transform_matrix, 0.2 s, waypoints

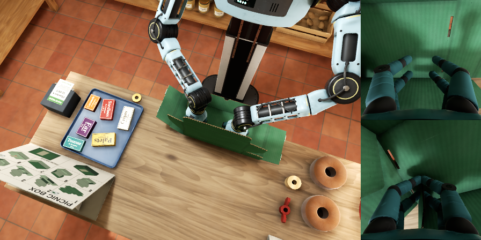R 428 -99 881, 10 -3 -99, 33 94 0, 0, tips 19 -4 130, 19 5 130, -19 6 130, -19 -6 130. L 434 72 896, 0 -3 -100, 2 100 -3, 38, tips 18 29 131, 19 -25 131, -19 -25 131, -19 26 131. Base. Camera 797 8 1960, -31 -15 -94, -35 94 -3
right matrix: -0.938 0.333 0.097 0.428 0.332 0.943 -0.030 -0.099 -0.102 0.004 -0.995 0.881; gripper: 0.000; thumb: 0.019 -0.004 0.130; index: 0.019 0.005 0.130; middle: -0.019 0.006 0.130; ring: -0.019 -0.006 0.130
left matrix: -1.000 0.017 0.004 0.434 0.017 0.999 -0.031 0.072 -0.004 -0.031 -1.000 0.896; gripper: 0.038; thumb: 0.018 0.029 0.131; index: 0.019 -0.025 0.131; middle: -0.019 -0.025 0.131; ring: -0.019 0.026 0.131
base: 0.000 0.000 0.000

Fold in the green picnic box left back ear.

right matrix: -0.939 0.332 0.090 0.426 0.331 0.943 -0.030 -0.100 -0.095 0.002 -0.996 0.878; thumb: 0.019 0.019 0.115; index: 0.019 -0.029 0.104; middle: -0.019 -0.028 0.104; ring: -0.019 0.028 0.104
left matrix: -1.000 0.017 0.011 0.433 0.016 0.999 -0.028 0.070 -0.011 -0.027 -1.000 0.897; gripper: 0.029; thumb: 0.018 0.024 0.131; index: 0.019 -0.020 0.131; middle: -0.019 -0.020 0.131; ring: -0.019 0.021 0.131
